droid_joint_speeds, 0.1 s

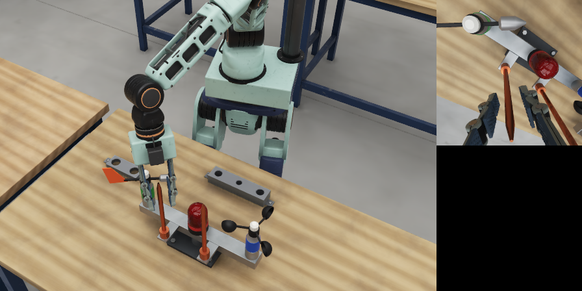R joints -21 38 -47 93 46 58 107, 600 -71 218, 21 13 -97, -52 85 0, 39. Torso joints 428. Base. Camera 1316 259 1173, -68 -18 -71, -25 97 0

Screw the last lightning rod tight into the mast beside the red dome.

[0.52, -0.05, 0.42, -0.06, 0.17, 0.20, -1.21, 0.72, 0.000, 0.000, 0.000, 0.00]
